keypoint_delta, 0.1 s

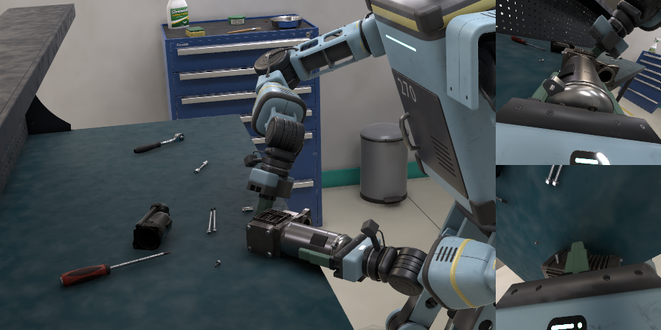R -9 666 1428, -31 90 -30, 53 43 73, 0. L 103 664 1316, -81 -1 58, 58 -1 81, 71. Base. Camera 697, -2 34 94, 100 5 0

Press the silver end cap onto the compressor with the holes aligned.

R504500497508498487512502493 L493499507492498490504498505 B500500500
